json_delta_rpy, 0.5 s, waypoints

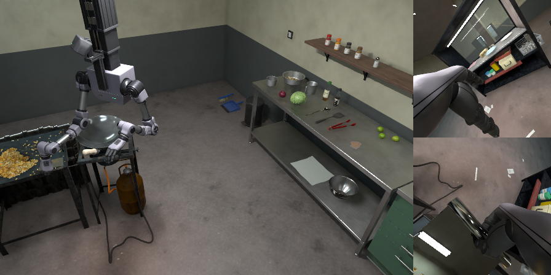R 513 -310 42, -17 -51 -85, 58 65 -50, 3, tips 16 35 123, 21 52 125, 5 54 125, -12 58 121, -30 55 109. L 439 270 301, 34 0 -94, -91 26 -33, 93, tips 15 8 124, 25 -101 126, 5 -101 125, -16 -101 122, -39 -98 105. Base. Camera 1596 1418 1595, -74 -31 -59, -39 92 1

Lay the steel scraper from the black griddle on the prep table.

{"right": {"position": {"x": -15.5, "y": -20.4, "z": 116.9}, "rotation": {"roll": 0.0, "pitch": -0.1, "yaw": 0.1}, "grip": 0.00, "thumb": {"thumb_x": 2.4, "thumb_y": 30.3, "thumb_z": -12.9}, "index": {"index_x": -2.0, "index_y": -19.5, "index_z": -10.2}, "middle": {"middle_x": 0.0, "middle_y": -8.7, "middle_z": -4.3}, "ring": {"ring_x": 0.1, "ring_y": -6.4, "ring_z": -2.4}, "little": {"little_x": -0.3, "little_y": -2.4, "little_z": -0.6}}, "left": {"position": {"x": 0.4, "y": -0.5, "z": 0.0}, "thumb": {"thumb_x": 0.1, "thumb_y": -0.7, "thumb_z": -0.1}, "index": {"index_x": 0.3, "index_y": 0.0, "index_z": 0.0}, "middle": {"middle_x": 0.0, "middle_y": 0.1, "middle_z": 0.0}, "ring": {"ring_x": -0.1, "ring_y": 0.1, "ring_z": 0.0}, "little": {"little_x": -0.2, "little_y": 0.0, "little_z": 0.0}}, "base": {"forward": 0.1, "left": 0.0, "turn_left": 0.0}}
